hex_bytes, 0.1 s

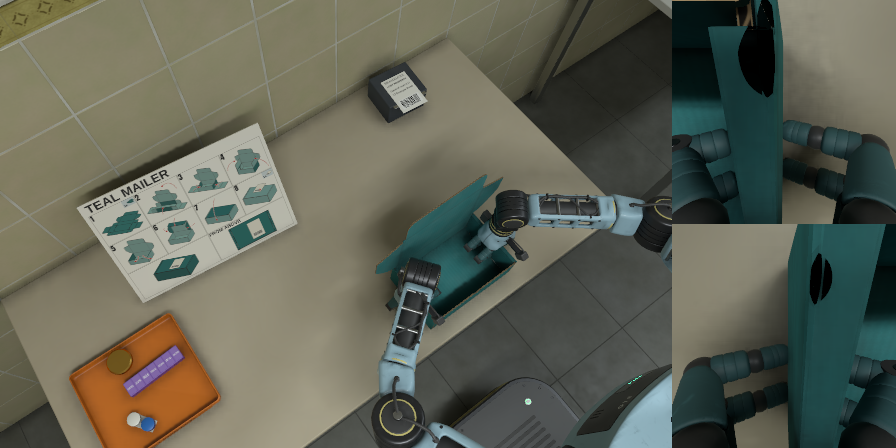R 368 1330 518, 0 100 0, -82 0 -58, 4, tips 19 -2 107, 19 18 107, -19 18 107, -19 -2 107. L 168 1331 371, 1 100 0, -81 1 -58, 4, tips 19 5 107, 19 -16 107, -19 -16 107, -19 4 107. Base. Camera 1331, -1 92 40, 100 1 0

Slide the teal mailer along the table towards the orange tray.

800800800800800800FFF8008008008008008008008008008008008007FE7FB801800800800FFF800800800800800800800800800800800800895920800
